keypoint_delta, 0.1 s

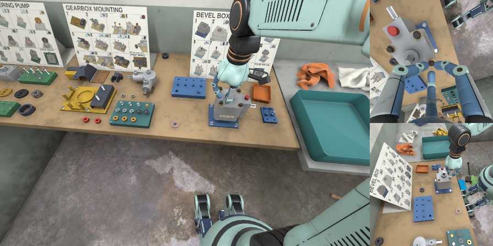R 140 390 355, 0 100 0, -87 0 -49, 14, tips 0 -15 146, 13 7 146, -13 8 146. Camera 560, 0 85 53, 100 0 0

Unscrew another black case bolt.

R509496500509500483491500517t500499501i500500500m499501501
